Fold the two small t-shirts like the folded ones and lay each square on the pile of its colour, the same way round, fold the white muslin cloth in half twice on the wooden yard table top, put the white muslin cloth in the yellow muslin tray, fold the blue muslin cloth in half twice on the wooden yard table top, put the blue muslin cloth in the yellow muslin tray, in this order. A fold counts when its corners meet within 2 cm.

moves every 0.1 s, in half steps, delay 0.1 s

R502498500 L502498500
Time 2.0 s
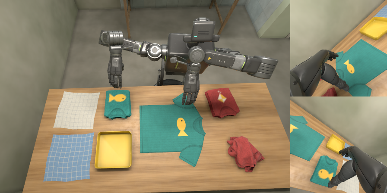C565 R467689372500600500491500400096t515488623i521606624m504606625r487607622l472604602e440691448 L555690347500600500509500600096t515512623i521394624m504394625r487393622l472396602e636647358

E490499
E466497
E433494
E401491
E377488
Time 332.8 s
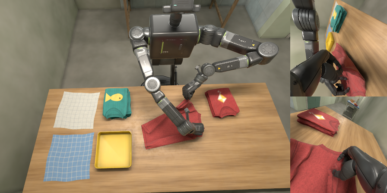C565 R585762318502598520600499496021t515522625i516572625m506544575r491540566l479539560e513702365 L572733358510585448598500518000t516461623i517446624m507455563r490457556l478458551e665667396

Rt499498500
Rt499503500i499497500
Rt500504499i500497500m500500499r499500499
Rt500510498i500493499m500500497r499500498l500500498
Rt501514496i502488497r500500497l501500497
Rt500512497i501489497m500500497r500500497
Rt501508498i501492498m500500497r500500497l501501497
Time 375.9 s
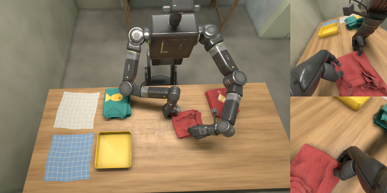C565 R551761336553583482417547472013t516527623i516566624m507543572r490540563l479539557e474724374 L576745312490594533596500528007t515469624i516437626m506456575r490460566l479461560e633697371

R504500502t500510498i500491498m500500497l500500498
R504500502i500494499m500500497r500500497l500500498
R502500502t500506499i500494499m500500497r500500497l500500498
R502500502t501506499i501494499m500500497l500501498
R502500502t501507499i501494499m500500497r500501497l500501498
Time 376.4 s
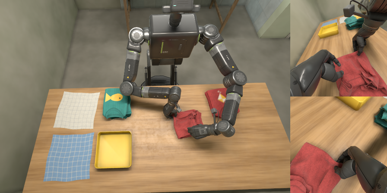C565 R552761336553583482417547472000t516535622i516558623m507543567r490540559l479540554e475725374 L576745312490594533596500528007t515469624i516437626m506456575r490460566l479461560e633697371

R504502502t501507498i501493498m500500497l500501498
Rt501508498m500501498
R502500502i501492498r499501499l500501499
R502500502m500501499
R502500502t500509498r499502499
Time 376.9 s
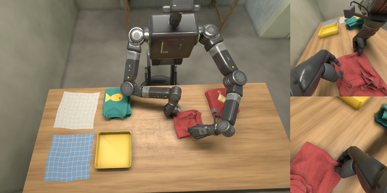C565 R552762336553583482417547472000t516536623i517557624m507544563r490542556l478541551e476725374 L576745312490594533596500528007t515469624i516437626m506456575r490460566l479461560e633697371

R502500502i501491497
Rt501510497
R502500502t501510497i501490497
hold
hold
Rt501511496
Ri502490496
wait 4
L489500516t500499500i500501500
L479504531498500498500i500502500
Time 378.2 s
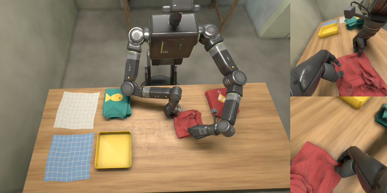C565 R553762336553583482417547472000t516536623i517556624m507545563r490543556l478542551e476725374 L576745312490594533596500528007t515469624i516437626m506456575r490460566l479461560e633697371

L477508537
L479508533498500500500
L481510529498500500500t500499500
L485512527498500500500t500501500i500501500
L489516528498500500500t500499500
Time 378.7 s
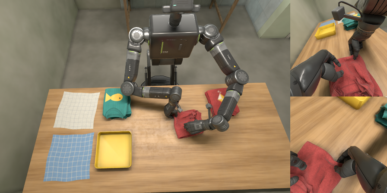C565 R553762336553583482417547472000t516536623i517556624m507545563r490543556l478542551e476725374 L571747320491595531596500528005t515468624i516439626m506456575r490460566l479461560e639699375

L491518524498500500500
L493520520
L495522518
L502528512e506508506
L506530508
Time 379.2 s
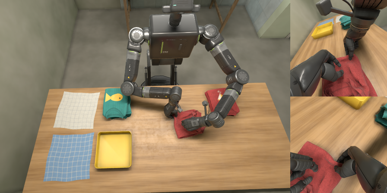C565 R553762336553583482417547472000t516536623i517556624m507545563r490543556l478542551e476725374 L569753325492595530596500527004t515467624i516440626m506456575r490460566l479461560e642703377

L516524509
L524516511
L535506515
L541500520
L545500524
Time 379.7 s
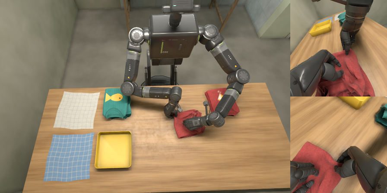C565 R553762336553583482417547472000t516536623i517556624m507545563r490543556l478542551e476725374 L574759328491595530596500527004t515467624i516440626m506456575r490460566l479461560e645705380

L547500524
L547500524
L545500524
L545502526e533490529
L545500528
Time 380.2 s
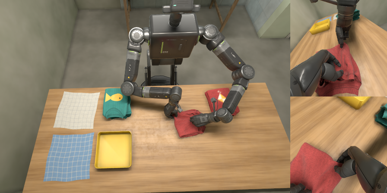C565 R553762336553583482417547472000t516536623i517556624m507545563r490543556l478542551e476725374 L586759334491595530596500527003t515466624i516440626m506456575r490460566l479461560e655704388

L543498528
L541496526
L539480520
L533464513
L518458503
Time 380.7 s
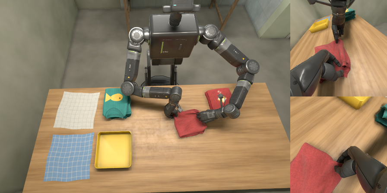C565 R553762336553583482417547472000t516536623i517556624m507545563r490543556l478542551e476725374 L598758340491595530596500527004t515467624i516439626m506456575r490460566l479461560e663702396

L502460492
L487464477
L479468465
L474472457
L472476457
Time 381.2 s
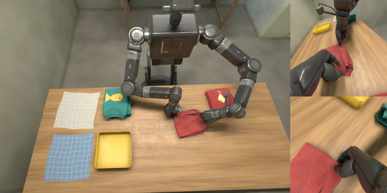C565 R553762336553583482417547472000t516536623i517556624m507545563r490543556l478542551e476725374 L599749336491595530596500527004t515467624i516440626m506456575r490460566l479461560e662699393

L472480459
L471488463e467490465
L471492469
L473496475
L473498479
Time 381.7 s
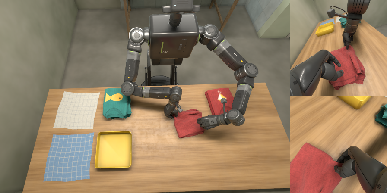C565 R553762336553583482417547472000t516536623i517556624m507545563r490543556l478542551e476725374 L592745325491595531596500527004t515467624i516440626m506456575r490460566l479461560e653697384

L473500479
L473500481
L471500483
L471502485
L471502485
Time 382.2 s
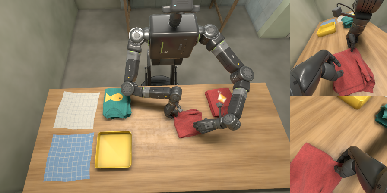C565 R553762336553583482417547472000t516536623i517556624m507545563r490543556l478542551e476725374 L585745320491595531596500527004t515467624i516440626m506456575r490460566l479461560e646698378

L470504487
L470506489498500500500
L472508489
L472508491
L482504495
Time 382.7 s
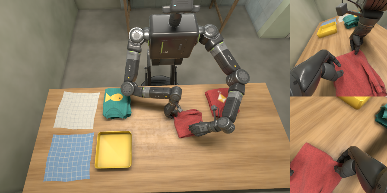C565 R553762336553583482417547472000t516536623i517556624m507545563r490543556l478542551e476725374 L577747316491595530596500527004t515467624i516440626m506456575r490460566l479461560e639699374

hold
hold
hold
hold
L492498498500500498500t500502500i500498499
L488498496502498494500t500503500
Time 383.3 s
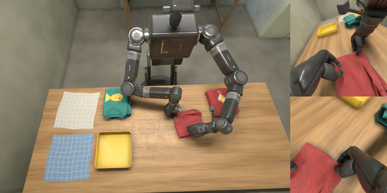C565 R553762336553583482417547472000t516536623i517556624m507545563r490543556l478542551e476725374 L575748315491595530596500527004t515467624i516440626m506456575r490460566l479461560e637699373

L484498493502498494500t500503500i499496500
L482498493500498494500t500503500
L482498493500498492500t500504500i499496500
L480498493502496492500t500503500
L478500491502496492500t500505500i500494500
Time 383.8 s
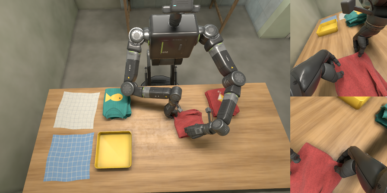C565 R553762336553583482417547472000t516536623i517556624m507545563r490543556l478542551e476725374 L572748313496595531596495529010t515471624i515436625m506456575r490460566l479461560e632698371

L476500489502496490500t500502500i500497500
L476500489502496490500t500506500i500493500
L476500491502496490500t500503500i500497500
L478504491504496488500t500507500i500493500
L478504489504494488500t500503500i500498500
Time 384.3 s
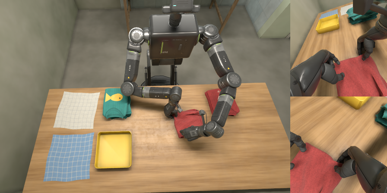C565 R553762336553583482417547472000t516536623i517556624m507545563r490543556l478542551e476725374 L566749310503594534594486532020t515477624i515429625m506456575r490460566l479461560e623696367

L480506489504492488500t500507500i499493500
L482506491502492488500t500503500i499498500
L486512493504492488500t500507500i500493500
L488516494504492488500t500502500i500498500
L490522496504492488500t500506500i500494500
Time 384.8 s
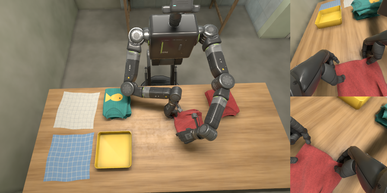C565 R553762336553583482417547472000t516536623i517556624m507545563r490543556l478542551e476725374 L562751307510592538589474537030t515484624i515422625m506456575r490460566l479461560e612694365

L492522498502492490500t500502500i500498500
L496522500t500504500i500496500
L498516500500498498500
L500512502
L500508502
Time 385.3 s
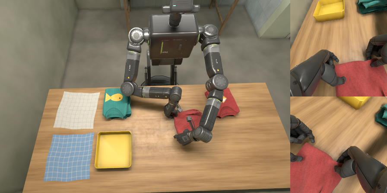C565 R553762336553583482417547472000t516536623i517556624m507545563r490543556l478542551e476725374 L560757306514590541585467541038t515490624i515416625m506456575r490460566l479461560e605696364

L502508502
L502506502
L502504504
L500502504
L502502502
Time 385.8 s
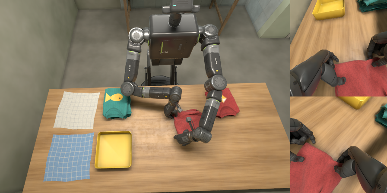C565 R553762336553583482417548472000t516536623i517556624m507545563r490543556l478542551e476725374 L561759306514590541585467541039t515490624i515416625m506456575r490460566l479461560e604697364

hold
L500500502
hold
L500498504
hold
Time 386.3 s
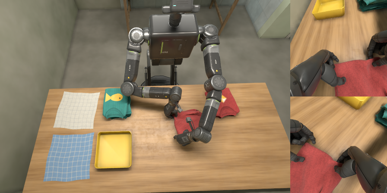C565 R553762336553583482417548472000t516536623i517556624m507545563r490543556l478542551e476725374 L561760306514590541585467541039t515490624i515416625m506456575r490460566l479461560e604697365

hold
hold
hold
L502498502
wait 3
L500498504500500498500t500499500i500502500
L498498502502500496500t500497500i500503500
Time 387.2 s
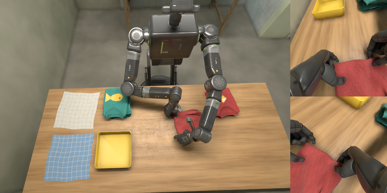C565 R553762336553583482417548472000t516536623i517556624m507545563r490543556l478542551e476725374 L561760306514590541585467541039t515490624i515416625m506456575r490460566l479461560e604697365

L496498502502500496500t500495500i500504500m500500499r500500499
L496498502502500496500t501491500i501508500m500500497r500500497l500500498
L498498502502500494500t501487499i501512499l501500497
L498498502m500500497r500500497
L498498502502500496500t500503500i499498500m500500502r500500502l500500501
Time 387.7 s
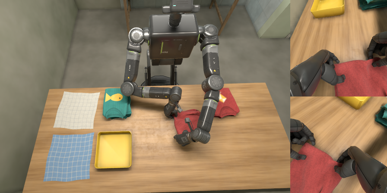C565 R553762336553583482417547472000t516536623i517556624m507545563r490543556l478542551e476725374 L561760306518588543584463541025t515481624i516425625m506456572r490460564l479461558e599697364

L498498504502500496500t500505501i499496501m500500502r500500502
L496498504500500496500
L500498502500500496500t500499500i500502500m500500501r500500501
L500498502t500495499i500505499e462494504
L500500504500500498500t501490499i501509499m500500497r500499498l501500498e466496505
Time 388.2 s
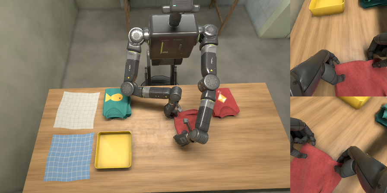C565 R553762336553583482417547472000t516536623i517556624m507545563r490543556l478542551e476725374 L560761306520587544582460540026t515482624i515425625m506456574r490460565l478461559e592696365

L500498506500500498500t500486498i501512498r500500497e482498501
L500500508502500498500t499501501i499499501m500500501r500500501l500500501e494500500
Lt499503501i499497501e502502498
L502498504500500498500t500498500i500503500m500500502r500500501l500500501
L502498506t501489497i501512497m500500497r500500497l501500497
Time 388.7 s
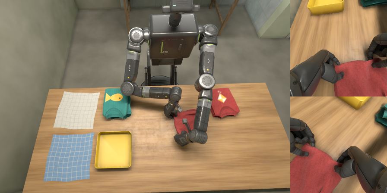C565 R553762336553583482417548472000t516536623i517556624m507545563r490543556l478542551e476725374 L560761306522586545582458540016t515475624i515430625m506457573r490460565l478461559e588695365

Lt502486496i502514496l501500497e504500500
Lt501489497i501510497m500500497r500500497
L500500506m500500497r500500497l501500498
Lm500500497l501499498
L504500504500500498500t501495499i501505499m500500497r500500497l500500498
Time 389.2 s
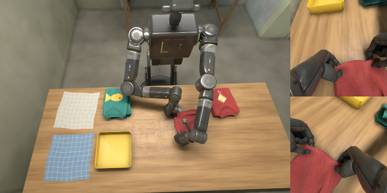C565 R553762336553583482417548472000t516536623i517556624m507545563r490543556l478542551e476725374 L560761307522586545582458540000t516464622i516443622m506457569r490460562l479461556e590695365

Lt501494499i501506499m500500497r500499497l500500498
L502498504m500500497l500500498
Lt501493498i501507498m500500497r500499498l500499498
L504500504t501492498i501508498m500499498r500499498
L502500504502500500500l500499499
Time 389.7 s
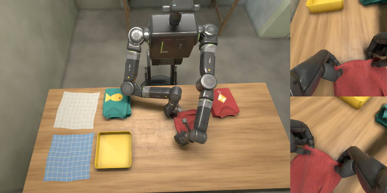C565 R553762336553583482417548472000t516536623i517556624m507545563r490543556l478542551e476725374 L560761307523586545581457540000t516463622i517443623m506457565r490459558l479460553e590695365

Lm500499499r500499499l500499499e480502503
Lt501491497i501509497m500499499r499499499
hold
Lt501490497r499498499
L502498504
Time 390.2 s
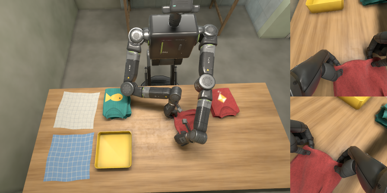C565 R553762336553583482417548472000t516536623i517556624m507545563r490543556l478542551e476725374 L561762307523586546581457539000t516463623i516444624m506455562r490458556l478458551e588696365

Lr500499500e492500502
Le484498503
hold
hold
hold
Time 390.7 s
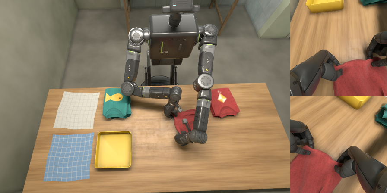C565 R553762336553583482417548472000t516536623i517556624m507545563r490543556l478542551e476725374 L561762307523586546581457539000t516463623i516444624m506455562r490457556l478458551e586695366

hold
hold
R504484504498502506500 L504482504498506502500e548496492
R506468508496504510500 L508466508498512506500e576490489
R510458508496504512500 L514456511498514510500e574486491
R510458510496502512500t501511497 L512458512500512510500
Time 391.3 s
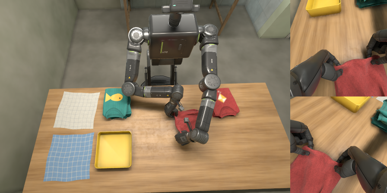C565 R553758337549585480414543472000t516536623i517556624m507545563r490543556l478542551e478724372 L562758307524587544584459535000t516463623i516444624m506455562r490457556l478458551e595694364

R510456508496502512500e527474481 L510456512500510510500
R510454508496502512500e523452473 L510452510500510512500
R508452508498502512500e517426465 L512452512500506512500
R508450510498500512500e515412463 L514450513498504512500
R510446510496498512500e519408467 L518446513498500512500
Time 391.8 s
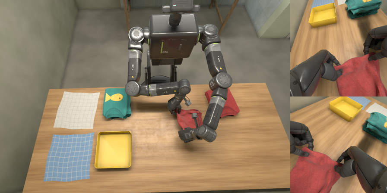C565 R555747339539589476410533473000t516537623i517556624m507545563r490543556l478542551e485713366 L564746310518589541591468528000t516463623i516444624m506455562r490457556l478458551e608691364

R512444510495496514500e523410475 L519444515498496512500
R512440510495492514500e527408481 L521440515495492514500
R512438512495490514500e525412487 L523438515495488514500
R510436512495486514500e520416491 L523436517495486516500
R508434510495482514500e520418497 L523434519493484516500
